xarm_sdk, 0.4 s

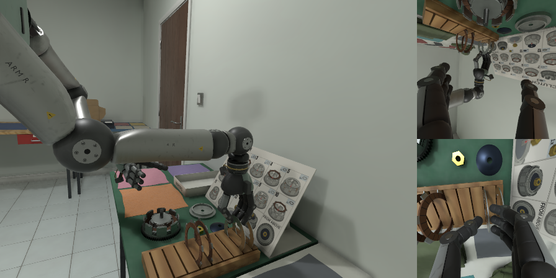R 651 -197 115, 6 1 -100, 100 1 6, 13, tips 0 -16 145, 23 15 147, 0 15 147, -23 14 147. L 459 34 189, 66 -69 -28, 72 69 -1, 126, tips 0 76 145, 23 -74 146, 0 -74 147, -23 -74 147. Base. Camera 296 -658 458, 46 86 -19, 89 -46 7
right.set_servo_cartesian([650.6, -196.6, 115.2, 176.4, -0.4, 90.3])
right.set_gripper_position(89)
right.move_thumb(0.0, -16.0, 145.1)
right.move_index(23.0, 14.5, 147.0)
right.move_middle(0.0, 14.9, 146.8)
right.move_ring(-23.0, 14.4, 146.6)
left.set_servo_cartesian([458.9, 33.8, 189.2, -177.0, 73.5, 136.9])
left.set_gripper_position(850)
left.move_thumb(0.0, 76.0, 145.1)
left.move_index(23.0, -73.9, 146.5)
left.move_middle(0.0, -74.2, 146.7)
left.move_ring(-23.0, -74.0, 146.5)
base.move(0.0, 0.0, 0.0)

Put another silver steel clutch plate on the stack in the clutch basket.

right.set_servo_cartesian([649.1, -196.6, 111.1, 176.4, -0.4, 90.3])
right.set_gripper_position(87)
right.move_thumb(0.0, -15.5, 145.3)
right.move_index(23.0, 14.1, 146.7)
right.move_ring(-23.0, 14.9, 146.8)
left.set_servo_cartesian([456.9, 35.2, 191.1, -175.7, 83.9, 139.8])
left.move_thumb(0.0, 75.8, 145.2)
left.move_index(23.0, -74.3, 146.2)
left.move_middle(0.0, -74.1, 146.8)
left.move_ring(-23.0, -73.5, 146.6)
